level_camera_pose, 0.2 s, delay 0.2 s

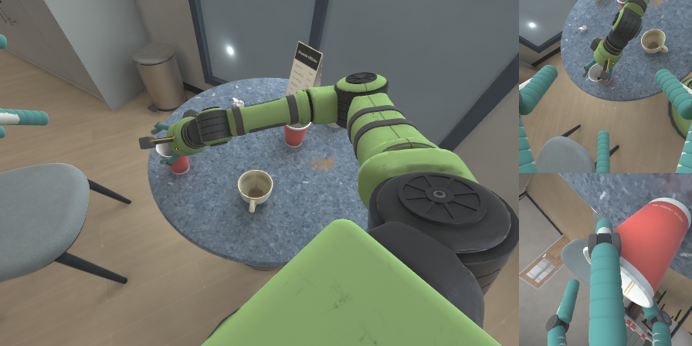R -248 467 444, -70 62 37, 54 79 -29, 78. L -261 158 219, 43 63 65, 83 0 -55, 102. Camera 1305, 0 80 60, 100 0 0
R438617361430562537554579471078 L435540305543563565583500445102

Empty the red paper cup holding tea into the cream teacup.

R442611359430562536555578471077
